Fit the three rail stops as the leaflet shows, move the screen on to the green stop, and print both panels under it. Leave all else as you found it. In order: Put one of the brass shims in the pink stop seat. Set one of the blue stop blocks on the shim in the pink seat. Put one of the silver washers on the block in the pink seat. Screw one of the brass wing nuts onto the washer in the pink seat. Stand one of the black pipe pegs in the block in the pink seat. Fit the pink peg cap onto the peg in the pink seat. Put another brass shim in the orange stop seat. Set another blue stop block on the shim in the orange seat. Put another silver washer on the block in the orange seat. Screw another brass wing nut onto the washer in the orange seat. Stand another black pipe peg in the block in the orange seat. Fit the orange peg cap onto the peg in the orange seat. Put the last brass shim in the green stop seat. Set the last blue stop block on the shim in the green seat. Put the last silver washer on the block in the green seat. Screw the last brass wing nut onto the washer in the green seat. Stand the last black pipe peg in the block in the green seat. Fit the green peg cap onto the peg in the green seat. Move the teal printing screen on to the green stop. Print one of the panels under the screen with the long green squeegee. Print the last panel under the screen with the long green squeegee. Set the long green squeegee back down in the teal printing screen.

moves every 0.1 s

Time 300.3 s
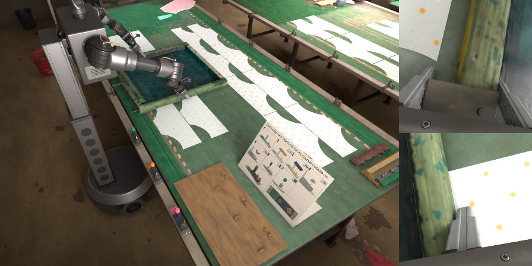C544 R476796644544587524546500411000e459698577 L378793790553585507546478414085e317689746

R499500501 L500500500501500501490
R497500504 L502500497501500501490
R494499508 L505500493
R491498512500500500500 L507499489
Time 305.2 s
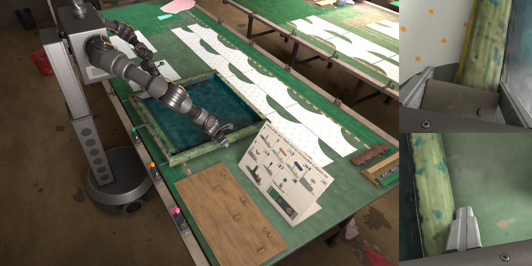C544 R533793527545587521546498411000e463683499 L436791674552585508546480413086e365710723

R493497517 L507495478
R493497517502498500500 L507495477
R495496518 L507494477499499500500
R495496518 L508493477
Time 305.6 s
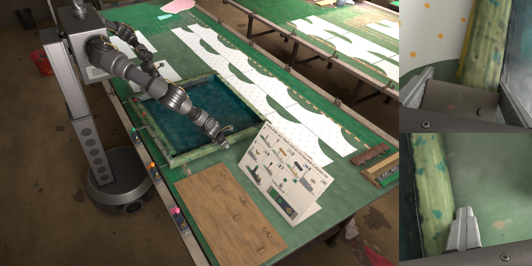C544 R534795525545587521547497412000e463685500 L436792672552585509547480414086e366711722

R495497519 L508494479
R494498520 L508495480
R494499520503498501500 L507496480
hold
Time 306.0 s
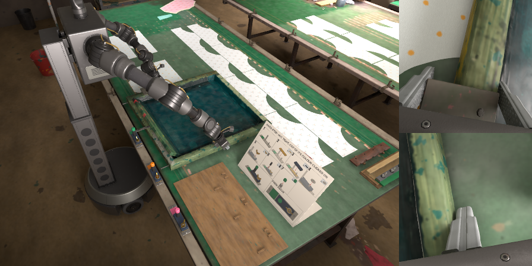C544 R534796525544587522547498412000e463687501 L436793671552585510547481414086e367712720

hold
hold
R495496516 L505496483
R496498512 L504498488
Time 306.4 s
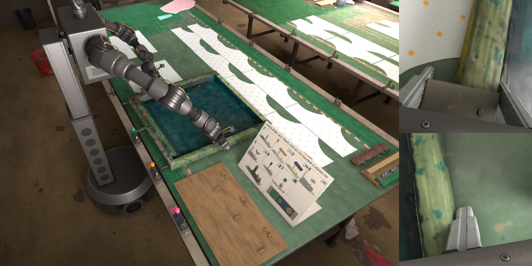C544 R534796525544587522547499412000e463687501 L436793671552585510547481414086e367712720

R498498507 L502499493
R500499502 L501500498498499499520
R501499499 L501500500
R502499498
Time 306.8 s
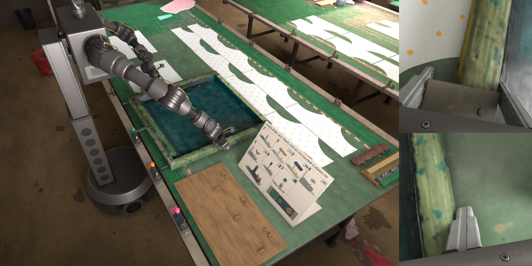C544 R534796525543587524548500412000e463688502 L436793671553585507546479414094e367711721

hold
hold
hold
hold
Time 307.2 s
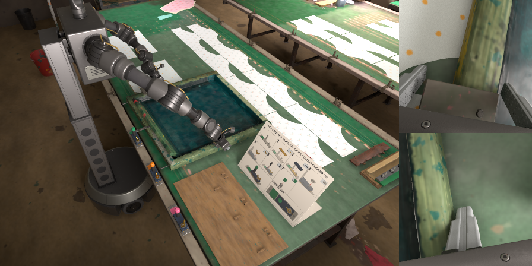C544 R535796525544587524548500412000e463688502 L437794671552585508547479414106e367712721

hold
hold
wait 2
R499498499
hold
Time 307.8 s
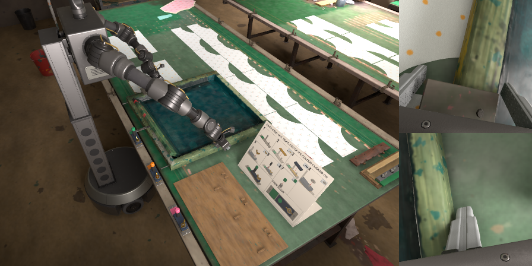C544 R535796525544587524548500412000e463688502 L437793671552585508547479414106e367712721

hold
hold
R500488500 L499489502
R500474500500501500500 L497478504
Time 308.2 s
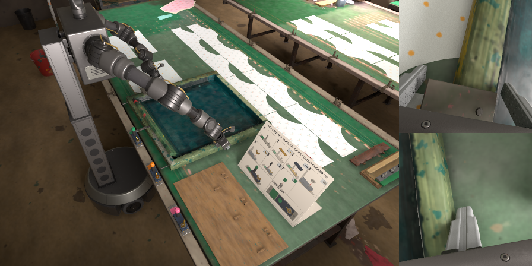C544 R535793525544587524548500412000e463686501 L437791672552585508547479414106e367711721

R500461499 L496468505
R497455501499503500540 L494464503
R489453504497508501540 L491459499
R478456508496513503540 L488457495e514486502
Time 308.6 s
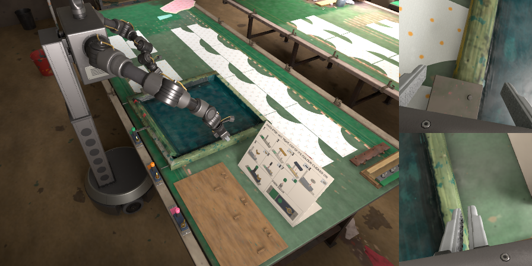C544 R532775526545587518541498409016e462672491 L433776672553585508547479414106e366707725

R464470514495517504540 L488461494e521484499
R452486519494519505540 L490470495e524482497
R447497521493521506540 L494485498e517487497
R446499522493522507538
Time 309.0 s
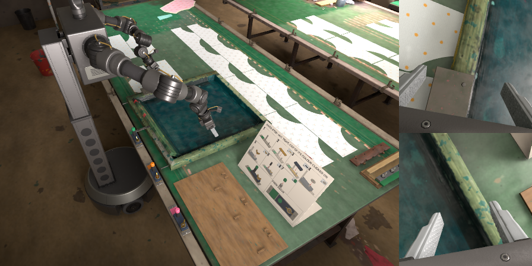C544 R513769533541591499515492401074e462665489 L430765671553585508547479414106e373701725

R445500522494524507500
R444500522494525508500 L500500500
R442500522495526509500
R442500522495526510500
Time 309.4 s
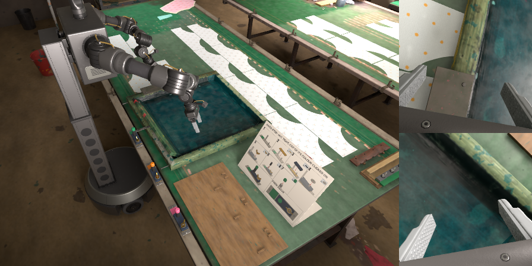C544 R490769542528594481482486403090e469667503 L430765671552585508547479414106e374701724

R441500522496527510500e518500555
R441500523496527510500e517492557
R441499524497526510500e513490554
R441499524498526511500e508495544
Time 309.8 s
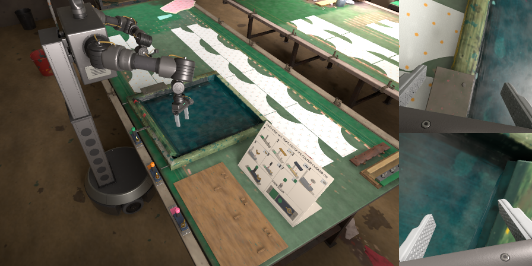C544 R467768552507596471452478415090e476666524 L430765671552585508547479414106e374701724

R441499525499525511500e504503532 L500500500
R440500525500525510500e501511525
R441500525501523510500e500512517
R440500527502522509500
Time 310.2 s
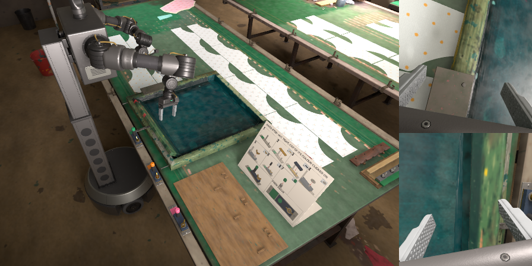C544 R444768562485595474430471435090e477668534 L430765671552585508547479414106e374701724

R441501527502520508500
R445504526502518507500
R459512519502513506500
R474518512502509504500
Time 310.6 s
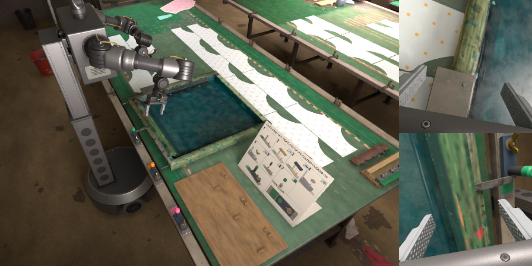C544 R424771571472594481420466451090e475676540 L430765671552585508547479414106e374701724

R489514505
R497506502501502501500
hold
hold
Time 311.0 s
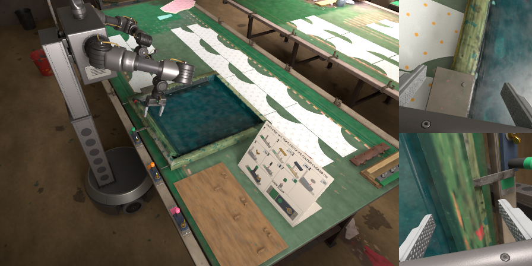C544 R423774572470594483419466453090e474680540 L430765671552585508547479414106e374701724

hold
R499511500
R499522499
R499529499
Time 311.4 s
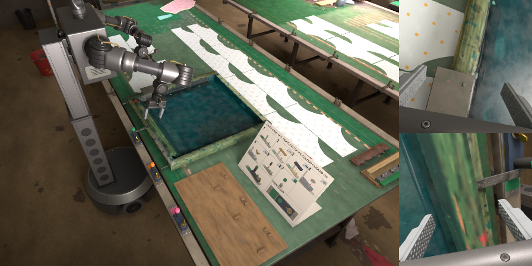C544 R422779572470594483419466453090e473684540 L430765671552585508547479414106e374701724

R499529499
R498524499e495514503
R496518498
R494509497
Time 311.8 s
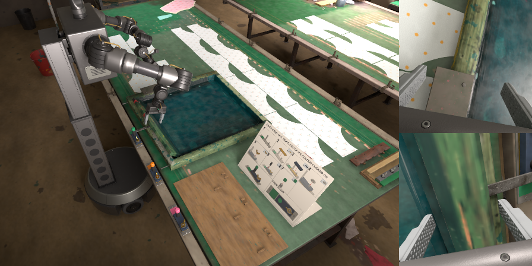C544 R421789571470594483419466453090e471690541 L430765671552585508547479414106e374701724

R491504495
R491501494
R491500494
R490499494
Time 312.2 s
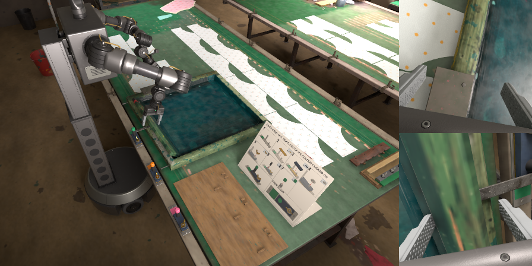C544 R418789569471594483418466453091e471692540 L430765671552585508547479414106e374701724

R489499493
R489499493
R490499494
R492499495
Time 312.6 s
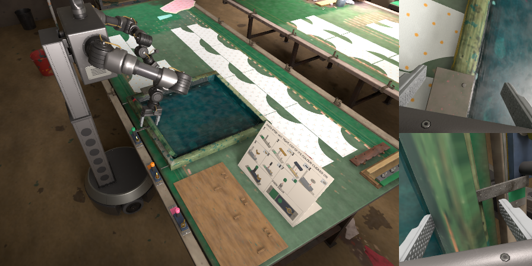C544 R415789568471594483418467453092e470693539 L430765671552585508547479414106e374701724

hold
R500499500
R504499503499500501497
R508498505500500499500
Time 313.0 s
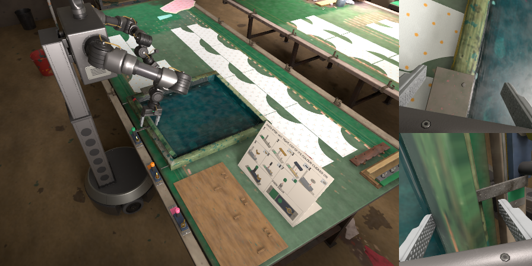C544 R416789568470594483419466453090e470693539 L430765671552585508547479414106e374701724

R510498506501500497495
R510496505505500492500
R508494504508500487497
R507493504510500484500
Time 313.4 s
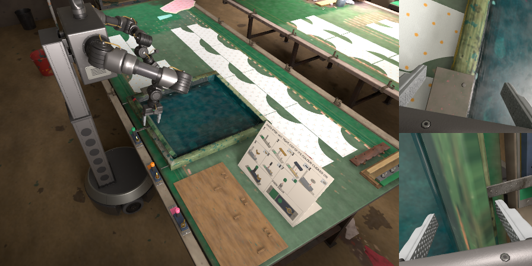C544 R420787570483598490415481451082e471692539 L430765671552585508547479414106e374701724

R507493504510500484496
R507495505508500486500e500501506
R507497505507500488488
R507499505504500493500
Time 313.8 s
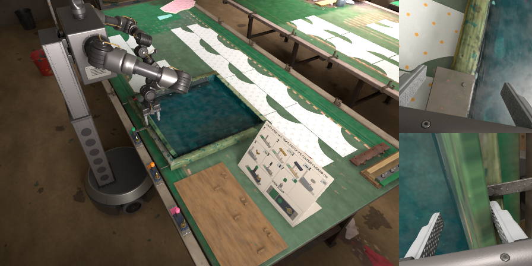C544 R423785572502600501414503450066e470692540 L430765671552585508547479414106e374701724

R507500504
hold
R502501501
hold
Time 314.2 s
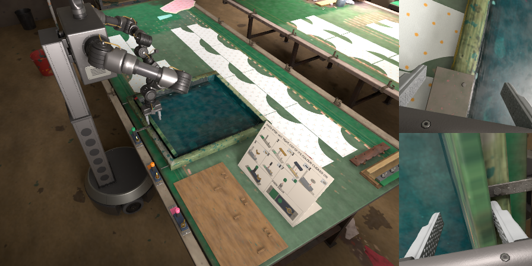C544 R424786573503600502414503450066e470692540 L430765671552585508547479414106e374701724

R500500500500500500460
R500500500500500500460
R500500500500500500460
R500500500500500500460
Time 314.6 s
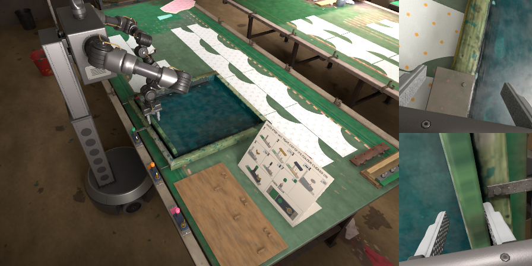C544 R424786573503600502414503450042e470692540 L430765671552585508547479414106e374701724

R500500500500500500460
R500500500500500500465
hold
hold
hold
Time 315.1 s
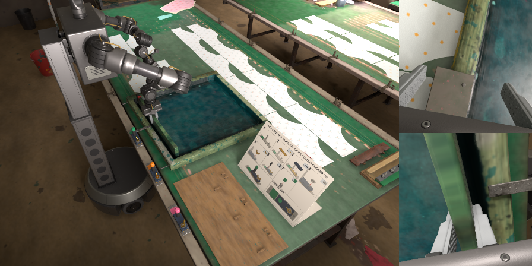C544 R424786573503600502414504450022e470692540 L430765671552585508547479414106e374701724

R500501500498500503500
R500502500497500505500
R501503500496500507500
R501504500496500506500
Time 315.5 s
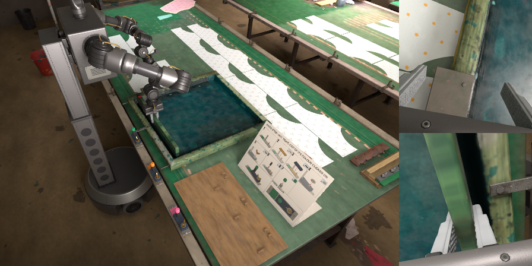C544 R425786573497600498414496450022e471691539 L430765671552585508547479414106e374701724

R500505500497500505500
hold
hold
hold
R502505501
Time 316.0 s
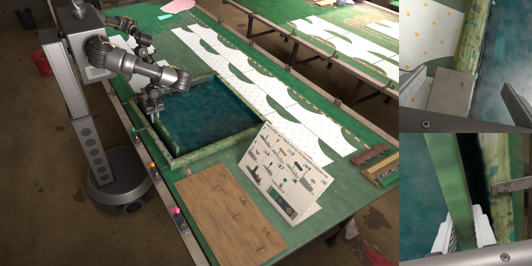C544 R425786574494600497414494450022e471690539 L430765671552585508547479414106e374701724

R506506503499500502500
R513506506498500503500
R520506510499500502500
R529506514500500500500
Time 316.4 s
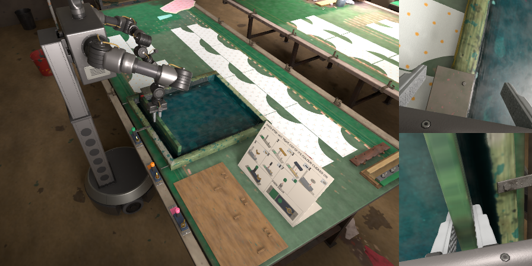C544 R429786575487599493415485450022e472688539 L429765671553585508547479414106e374701724

R533506517500500500500
R536506518500500500500e503491508
R536507518500500499500
R536507518
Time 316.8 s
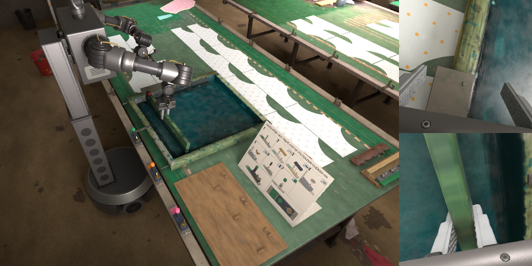C544 R440786581481598489416478450022e473684542 L429765671553585508547479414106e374701724

R535507517
R536507517
R536507517
R535507518
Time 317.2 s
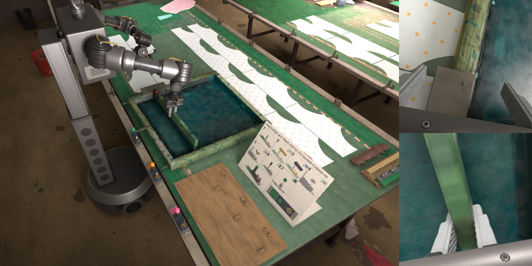C544 R451786587481598489416478450022e474682546 L429765671553585508547479414106e374701724

R535507518
R535507518
R535507518
R535508518e499497516
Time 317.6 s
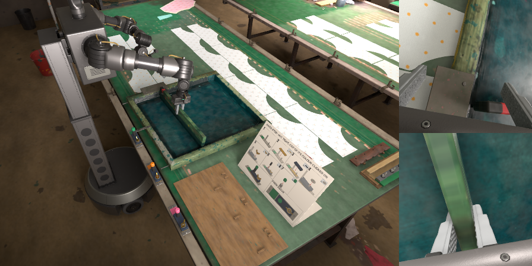C544 R462786593481598489416479451022e474681551 L429765671553585508547479414106e374701724

R535508518
R535508518
R535508518
R534508518
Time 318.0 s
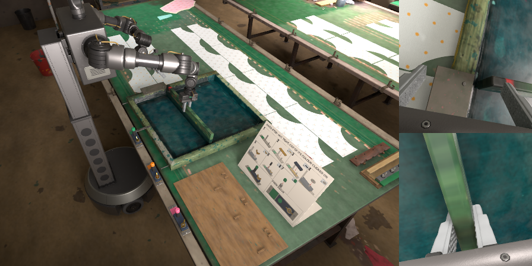C544 R473786599481598489416479451022e473680560 L429765671553585508547479414106e374701724

R535508518
R535508518502500496500
R534508517
R533508517503500494500
